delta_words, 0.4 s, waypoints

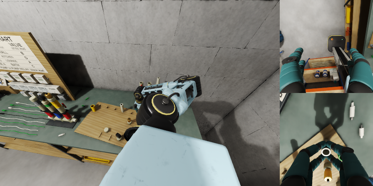R 1 648 468, 0 100 0, 61 0 -79, 0, tips 19 -7 131, 19 6 132, -19 6 132, -19 -8 131. L -301 268 -269, 0 100 0, 27 0 96, 112, tips 19 66 131, 19 -66 131, -19 -66 131, -19 66 131. Base. Head -74 43. Camera 714, 0 68 73, 100 0 0

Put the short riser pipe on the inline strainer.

R up 33 open 1t500512495i500481491m500481491r500519492 L right 0 B500500500 E501500
